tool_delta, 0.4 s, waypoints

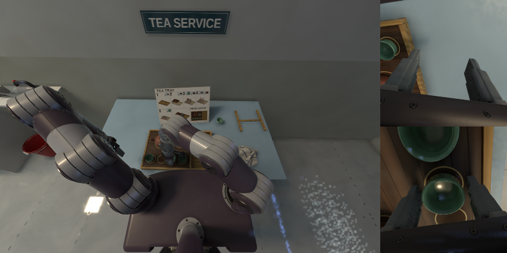R -126 854 289, 0 100 0, -2 0 -100, 68. L -434 714 279, 1 100 0, -95 1 32, 68. Base. Head 0 57. Camera 910, 0 84 54, 100 0 0

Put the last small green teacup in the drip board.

R505500464500500502500 L500500500 B500500500
